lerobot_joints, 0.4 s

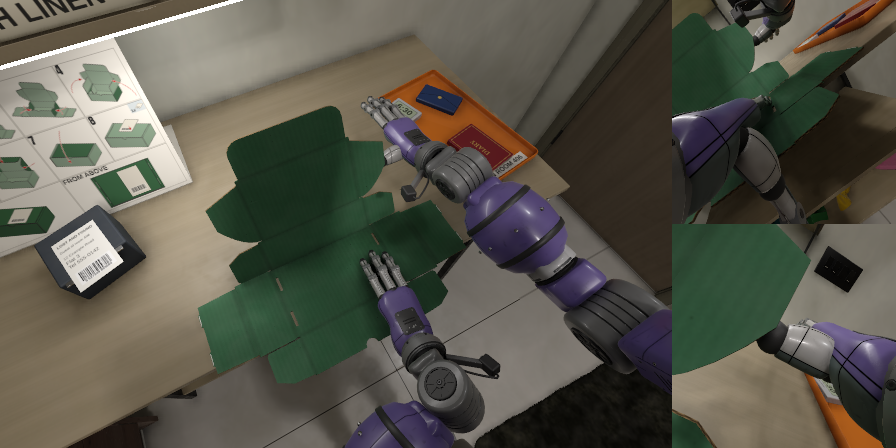R joints 32 18 -16 83 7 -36 24, 621 -201 939, 47 10 -87, 88 -6 47, 96, tips 123 26 30, 27 143 96, 5 153 102, -17 145 97. L joints 22 12 -70 106 -35 -75 68, 337 -75 858, 30 -4 -95, -94 12 -31, 96, tips 13 31 114, 27 -143 97, 5 -154 101, -18 -145 98. Torso joints 529. Base. Camera 235 90 1500, 43 -20 -88, -45 -89 -1
{"right_j1.pos": 32.3, "right_j2.pos": 18.2, "right_j3.pos": -15.9, "right_j4.pos": 82.6, "right_j5.pos": 7.3, "right_j6.pos": -35.6, "right_j7.pos": 24.4, "right_grip.pos": 100, "right_thumb_x.pos": 123.2, "right_thumb_y.pos": 25.9, "right_thumb_z.pos": 30.1, "right_index_x.pos": 26.6, "right_index_y.pos": 143.2, "right_index_z.pos": 96.5, "right_middle_x.pos": 4.6, "right_middle_y.pos": 153.1, "right_middle_z.pos": 101.9, "right_ring_x.pos": -17.5, "right_ring_y.pos": 144.8, "right_ring_z.pos": 97.2, "left_j1.pos": 21.6, "left_j2.pos": 12.5, "left_j3.pos": -70.5, "left_j4.pos": 106.0, "left_j5.pos": -34.9, "left_j6.pos": -74.9, "left_j7.pos": 68.5, "left_grip.pos": 100, "left_thumb_x.pos": 12.9, "left_thumb_y.pos": 30.8, "left_thumb_z.pos": 113.9, "left_index_x.pos": 26.5, "left_index_y.pos": -143.5, "left_index_z.pos": 96.8, "left_middle_x.pos": 4.5, "left_middle_y.pos": -154.0, "left_middle_z.pos": 101.0, "left_ring_x.pos": -17.5, "left_ring_y.pos": -144.8, "left_ring_z.pos": 98.0, "t1.pos": 528.6, "forward.pos": 0.0, "left.pos": 0.0, "turn_left.pos": 0.0}

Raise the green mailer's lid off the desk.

{"right_j1.pos": 17.6, "right_j2.pos": 22.3, "right_j3.pos": -13.1, "right_j4.pos": 102.6, "right_j5.pos": 4.9, "right_j6.pos": -40.9, "right_j7.pos": 28.3, "right_grip.pos": 100, "right_thumb_x.pos": 123.2, "right_thumb_y.pos": 17.0, "right_thumb_z.pos": 18.5, "right_index_x.pos": 26.5, "right_index_y.pos": 143.1, "right_index_z.pos": 97.0, "right_middle_x.pos": 4.6, "right_middle_y.pos": 153.0, "right_middle_z.pos": 101.9, "right_ring_x.pos": -17.5, "right_ring_y.pos": 144.9, "right_ring_z.pos": 97.1, "left_j1.pos": 21.9, "left_j2.pos": 12.4, "left_j3.pos": -69.8, "left_j4.pos": 105.6, "left_j5.pos": -31.5, "left_j6.pos": -75.2, "left_j7.pos": 67.2, "left_grip.pos": 100, "left_thumb_x.pos": 13.0, "left_thumb_y.pos": 31.1, "left_thumb_z.pos": 113.7, "left_index_x.pos": 25.4, "left_index_y.pos": -139.8, "left_index_z.pos": 101.2, "left_middle_x.pos": 4.4, "left_middle_y.pos": -145.7, "left_middle_z.pos": 110.8, "left_ring_x.pos": -17.6, "left_ring_y.pos": -146.7, "left_ring_z.pos": 94.0, "t1.pos": 528.3, "forward.pos": 0.0, "left.pos": 0.2, "turn_left.pos": 0.0}
